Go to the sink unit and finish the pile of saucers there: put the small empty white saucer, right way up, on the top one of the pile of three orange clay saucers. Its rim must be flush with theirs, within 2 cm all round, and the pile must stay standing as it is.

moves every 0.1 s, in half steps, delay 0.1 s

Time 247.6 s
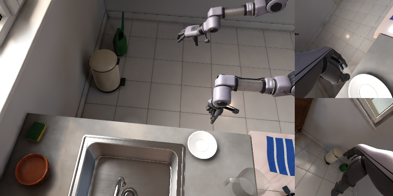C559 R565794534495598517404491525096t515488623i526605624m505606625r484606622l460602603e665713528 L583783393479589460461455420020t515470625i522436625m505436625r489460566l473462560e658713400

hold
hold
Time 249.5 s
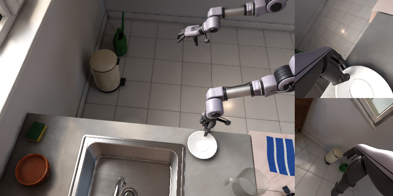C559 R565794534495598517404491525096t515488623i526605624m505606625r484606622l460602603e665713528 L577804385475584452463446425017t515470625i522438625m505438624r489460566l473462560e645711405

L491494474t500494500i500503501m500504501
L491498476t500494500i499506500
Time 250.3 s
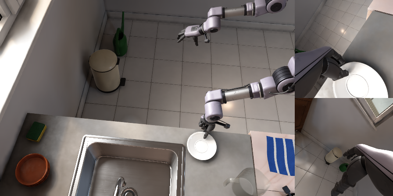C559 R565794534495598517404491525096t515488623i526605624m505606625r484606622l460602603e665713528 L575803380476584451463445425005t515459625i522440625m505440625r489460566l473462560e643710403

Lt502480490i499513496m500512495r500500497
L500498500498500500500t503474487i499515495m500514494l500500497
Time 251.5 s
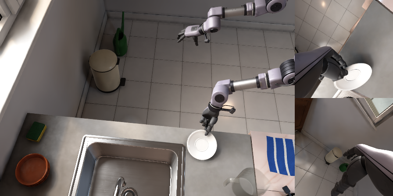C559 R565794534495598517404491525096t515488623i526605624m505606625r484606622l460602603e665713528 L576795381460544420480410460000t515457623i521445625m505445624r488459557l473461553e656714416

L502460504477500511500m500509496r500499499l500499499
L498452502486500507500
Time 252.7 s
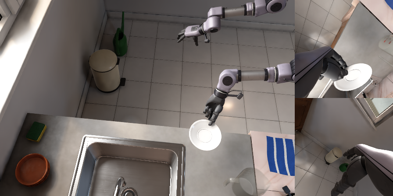C559 R565794534495598517404491525096t515488623i526605624m505606625r484606622l460602603e665713528 L575769381453523415489403480000t515457623i521445625m505445624r488458556l472460551e667715420

hold
B503502500
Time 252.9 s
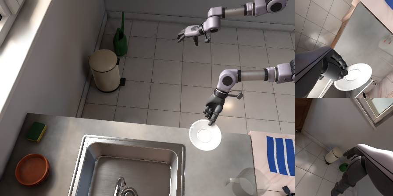C559 R565794534495598517404491525096t515488623i526605624m505606625r484606622l460602603e665713528 L575769381453523415489403480000t515457623i521445625m505445624r488458556l472460551e667715420

B508504499
B513506499
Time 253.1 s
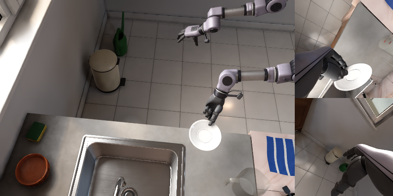C559 R565794533495598517404491525096t515488623i526605624m505606625r484606622l460602603e665713528 L574770381453523415489403480000t515457623i521445625m505445624r488458556l472460551e667715420

B519508498
B525511498
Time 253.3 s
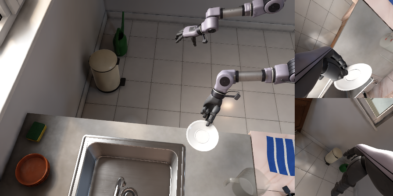C559 R561794533495598517404491525096t515488623i526605624m505606625r484606622l460602603e662713527 L570769381453523415489403480000t515457623i521445625m505445624r488458556l472460551e664715419

B530513497
B535516496
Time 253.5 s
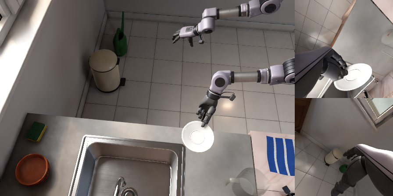C559 R555794531495598517404491526096t515488623i526605624m505606625r484606622l460602603e657713525 L564769379453523415489403480000t515457623i521445625m505445624r488458556l472460551e659715418

B539518496
B543519496
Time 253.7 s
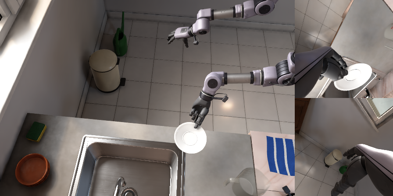C559 R547794530495598517404491526096t515488623i526605624m505606625r484606622l460602603e649713523 L555769378452523415489403480000t515457623i521445625m505445624r488458556l472460551e650715416

B548521495
Lt505475487i499512494m500508496r500499500l500499499 B551523495
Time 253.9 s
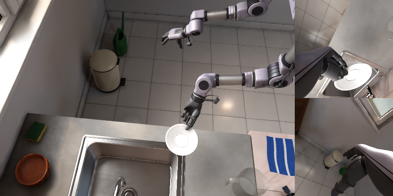C559 R538794528495598517404491527096t515488623i526605624m505606625r484606622l460602603e640713521 L544770376452523415489403481000t515457623i521445625m505445624r488458556l472460551e640715413

B555525495
B558526495
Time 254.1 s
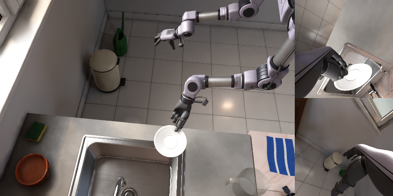C559 R526794526495598517404491528096t515488623i526605624m505606625r484606622l460602603e629713518 L531769373451523416488403481000t515457623i521445624m505445624r488458556l472460551e628715410

B560526494
B563527493
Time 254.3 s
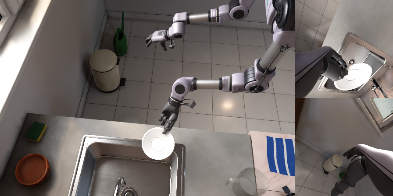C559 R512794523496598518405491528096t515488623i526605624m505606625r484606622l460602603e616713515 L517769371450522416488403481000t515457623i521445624m505445624r488457556l472459550e614715407

B566529493
B566530494
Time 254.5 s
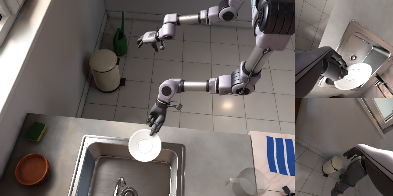C559 R498794521496598518405491529096t515488623i526605624m505606625r484606622l460602603e602713512 L501770369449523417488403481000t515457623i521445624m505445624r488457556l472459550e599715404

B566530494
B566529494
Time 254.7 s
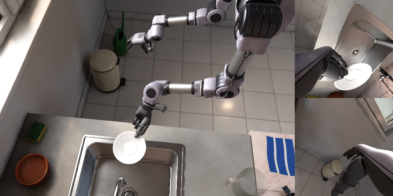C559 R483794518496598518405491530096t515488623i526605624m505606625r484606622l460602603e587713508 L484769366449523417488403481000t515457623i521445624m505445624r488457556l472459550e583715400

B566529493
B567530493
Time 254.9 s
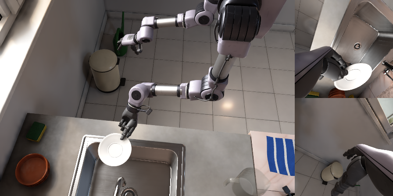C559 R469794516496598518405491531096t515488623i526605624m505606625r484606622l460602603e572713505 L468769364448523418488403481000t515457623i521445624m505445624r488457556l472459550e567715397

B566529493
B564528494
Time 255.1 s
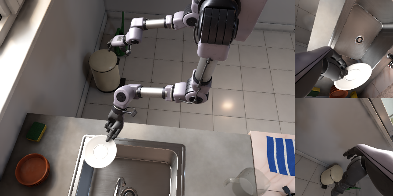C559 R454794514496598518406491532096t515488623i526605624m505606625r484606622l460602603e557713502 L452769362447522418488403481000t515457623i521445624m505445624r488457556l472459550e551715394

B561527494
B559527494
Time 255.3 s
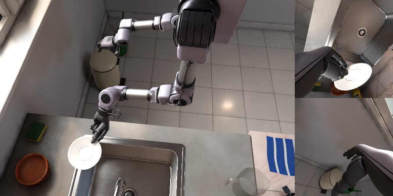C559 R439794512496598518406491533096t515488623i526605624m505606625r484606622l460602603e542713499 L436769360446523419487403481000t515457623i521445624m505445624r488457556l472459550e535715391

B557526495
B555524495
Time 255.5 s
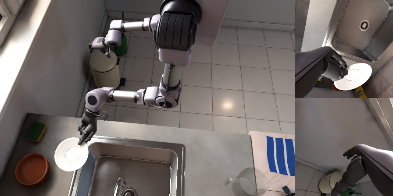C559 R427794511497598518406491534096t515488623i526605624m505606625r484606622l460602603e529713496 L422769358446523419487403481000t515457623i521445624m505445624r488457556l472459550e521715389

B550522495
B546520495
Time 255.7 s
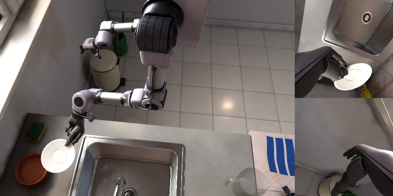C559 R414794509497598518407491535096t515488623i526605624m505606625r484606622l460602603e516713494 L408769357445522420487403482000t515457623i521445624m505445624r488457556l472459550e507715386

B542519496
B537517497
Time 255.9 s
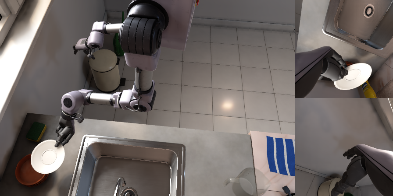C559 R404794508497598518407491535096t515488623i526605624m505606625r484606622l460602603e505713492 L397769356444523420487403482000t515457623i521445624m505445624r488457556l472459550e496715385

B532514497
B527512497
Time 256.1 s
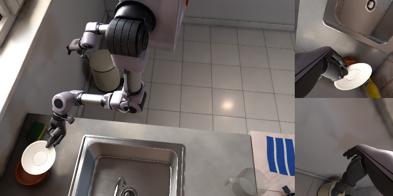C559 R396794507497598518407491536096t515488623i526605624m505606625r484606622l460602603e497713491 L388769355444522420487403482000t515457623i521445624m505445624r488457556l472459550e487715383

B522510497
B517508498
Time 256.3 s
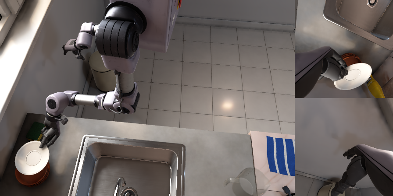C559 R390794507497598518407491536096t515488623i526605624m505606625r484606622l460602603e490713490 L382769355444523421487403482000t515457623i521445624m505445624r488457556l472459550e480715382

B512505499
B507503500
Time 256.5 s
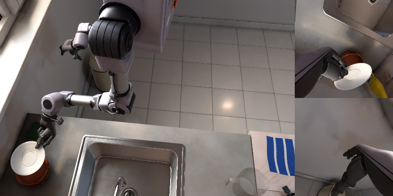C559 R386794506497598518407491536096t515488623i526605624m505606625r484606622l460602603e486713489 L378769354443523421487403482000t515457623i521445624m505445624r488457556l472459550e475715382

hold
Li499512495m500507497
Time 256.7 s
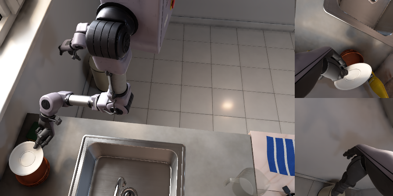C559 R385794506497598518407491536096t515488623i526605624m505606625r484606622l460602603e484713489 L376769354443523421487403482000t515457623i521445624m505445624r488457556l472459550e473715381

hold
hold
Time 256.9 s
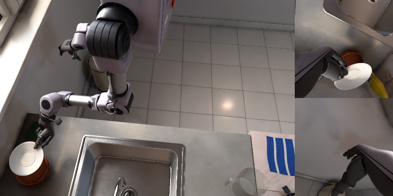C559 R386794506497598518407491536096t515488623i526605624m505606625r484606622l460602603e484713489 L377769354443523421487403482000t515457623i521445624m505445624r488457556l472459550e473715381

hold
L493508484498500498500
L484520469498500496500
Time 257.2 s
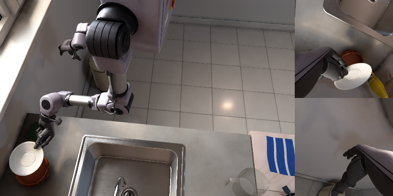C559 R386794506497598518407491536096t515488623i526605624m505606625r484606622l460602603e484713489 L377769354443523421487403482000t515457623i521445624m505445624r488457556l472459550e473715381

L482534465498500494500
L485546473
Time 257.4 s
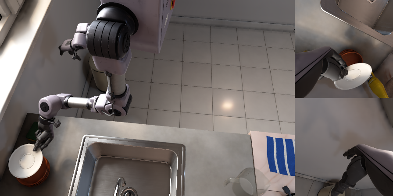C559 R386794506497598518407491536096t515488623i526605624m505606625r484606622l460602603e484713489 L375772351444523420485403482000t515457623i521445624m505445624r488457556l472459550e471715379

L491548484500498498500
L496540492502498498500
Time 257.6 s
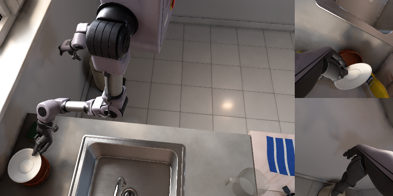C559 R385794506497598518407491536096t515488623i526605624m505606625r484606622l460602603e484713489 L374777348444524420483403483000t515457623i521445624m505445624r488457556l472459550e467715378

L498532498510500493500
L500524500521500487500
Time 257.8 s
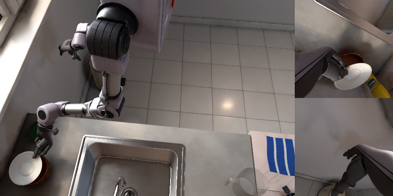C559 R385794506497598518407491536096t515488623i526605624m505606625r484606622l460602603e484713489 L373781347445524420483403482000t515457623i521445624m505445624r488457556l472459550e464715378

L498516498527500483500
L498512498529498481500
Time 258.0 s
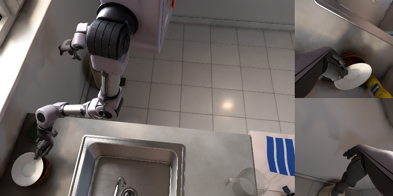C559 R385794506497598518407491536096t515488623i526605624m505606625r484606622l460602603e484713489 L373784347447533422478406475000t515457623i521445624m505445624r488457556l472459550e463715376

L498508496531498482500
L496506498533500482500
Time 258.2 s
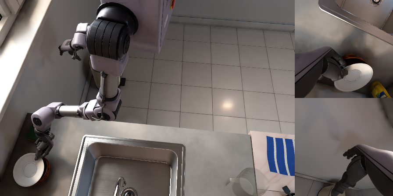C559 R385794506497598518407491536096t515488623i526605624m505606625r484606622l460602603e484713489 L373786347450544426472410465000t515457623i521445624m505445624r488457556l472459550e461714374

L498506498533500480500
L498504498531498482500
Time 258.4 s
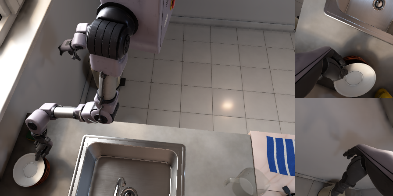C559 R385794506497598518407491536096t515488623i526605624m505606625r484606622l460602603e484713489 L373787347453556432466417455000t515456623i521445624m505445624r488457556l472459550e459713370

L500502498519498487500
L502502500506500494500
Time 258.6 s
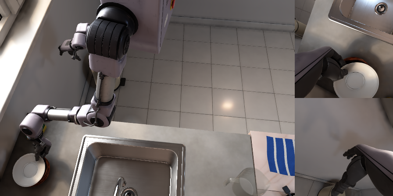C559 R385794506497598518407491536096t515488623i526605624m505606625r484606622l460602603e484713489 L373788347458567439461426446000t515456623i521444624m505445624r488457556l472459550e456712366

Li499514494
hold
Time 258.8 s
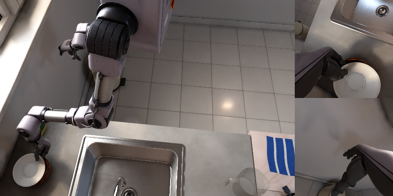C559 R385794506497598518407491536096t515488623i526605624m505606625r484606622l460602603e484713489 L373788347459570441459428444000t515456623i521444624m505445624r488457556l472459550e455712365

L502504500t503482492i499511496m500506498
Lt501494498i500504499m500502499
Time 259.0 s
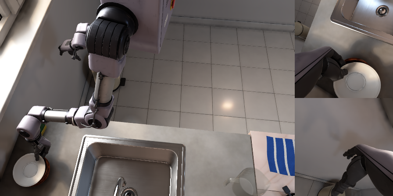C559 R385794506497598518407491536096t515488623i526605624m505606625r484606622l460602603e484713489 L373788347459570441459428444000t515456623i521444624m505445624r488457556l472459550e455712365

L502502498t500501500i500499500m500499500
hold
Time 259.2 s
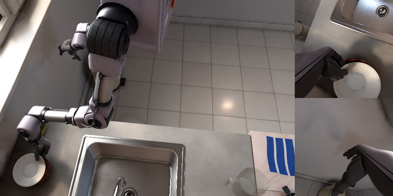C559 R385794506497598518407491536096t515488623i526605624m505606625r484606622l460602603e484713489 L373788347459570441459428443000t515457623i521444625m505445624r488457556l472459550e455712365

L502502498500500500500i500499500m500498500
Lt500500499i500499500m500498500
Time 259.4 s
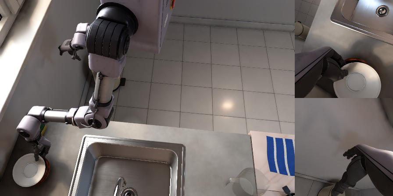C559 R385794506497598518407491536096t515488623i526605624m505606625r484606622l460602603e484713489 L373788347459570441459429443000t515458623i521443625m505445624r488457556l472459550e455712365

L502502500t500502499i500497499m500495500
L502502500t500509500i501494500m500491501r500501503l500501502
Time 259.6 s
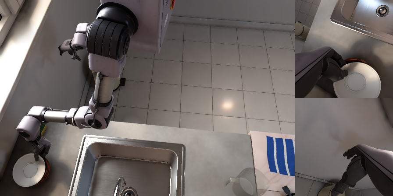C559 R385794506497598518407491536096t515488623i526605624m505606625r484606622l460602603e484713489 L373788347459570442459429443000t515459623i521442625m505445624r488457556l472459550e455712365

Lt500512501m500489501r500501505l500501504
Lt500509501m500487502r500501505l500501504
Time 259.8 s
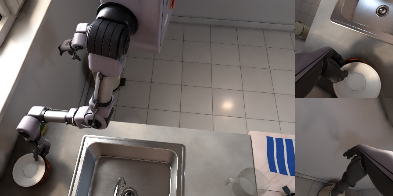C559 R385794506497598518407491536096t515488623i526605624m505606625r484606622l460602603e484713489 L373788347459570442459429443004t515461622i522440624m505444623r488457557l472460551e455712365

Lt500504501i500499501m500486503r500501505l500501505
L504502502m500486504r500501505l500501504
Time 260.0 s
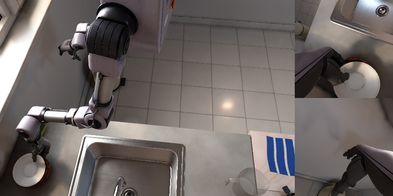C559 R385794506497598518407491536096t515488623i526605624m505606625r484606622l460602603e484713489 L372788346459570442459429443015t515469623i522437625m505442622r488458560l472460554e455712365

L506502504m500486504r500501504l500501504
L506502506m500486504l500501503
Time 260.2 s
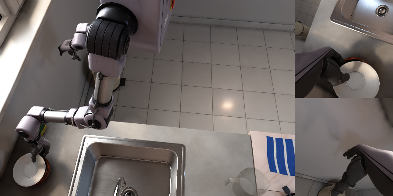C559 R385794506497598518407491536096t515488623i526605624m505606625r484606622l460602603e484713489 L372787346459570442459429443017t515470624i522436625m505440623r489459563l473461557e455712365

L508504506m500487504r500501501
L510504508m500487504
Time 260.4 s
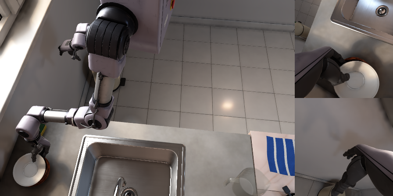C559 R385794506497598518407491536096t515488623i526605624m505606625r484606622l460602603e484713489 L372787346459570442459429443018t515470624i522436626m505437624r489459565l473462559e455712365

L511506511
L511508511
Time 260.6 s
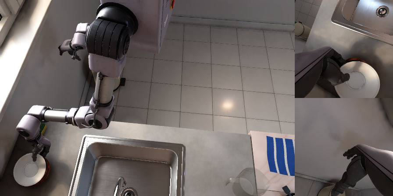C559 R385794506497598518407491536096t515488623i526605624m505606625r484606622l460602603e484713489 L373787347459570442459429443020t515470624i522436626m505434625r489460566l473462559e456712365

L511510513
L511510513i500502499m500491503
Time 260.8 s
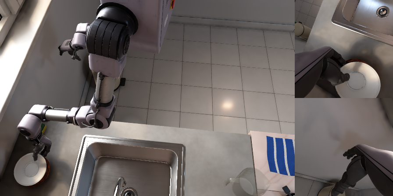C559 R385794506497598518407491536096t515488623i526605624m505606625r484606622l460602603e484713489 L374787348459570442459429443020t515470624i522435626m505434625r489460566l473462559e456712366

L511510513
L515504517
